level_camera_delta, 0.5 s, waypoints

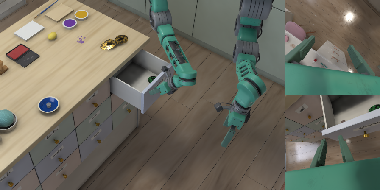R 84 1535 1335, -65 72 25, 57 24 79, 34. L 349 1261 887, -21 97 -12, 24 17 96, 104. Base. Camera 1694, 2 76 65, 100 -2 0

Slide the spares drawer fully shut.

R550563582495503513500 L500500500500500500500 B500500500
